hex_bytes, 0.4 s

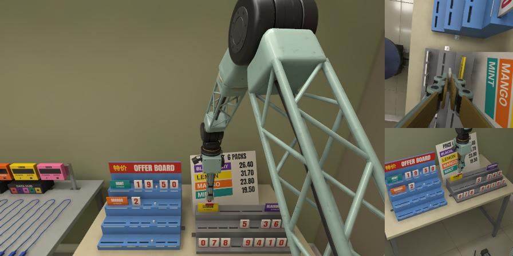R 87 611 703, 1 100 0, 0 0 100, 4. Base. Camera 857, 0 34 94, 100 0 0

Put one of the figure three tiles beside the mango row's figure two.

CD68897DA800800800FFF800800800
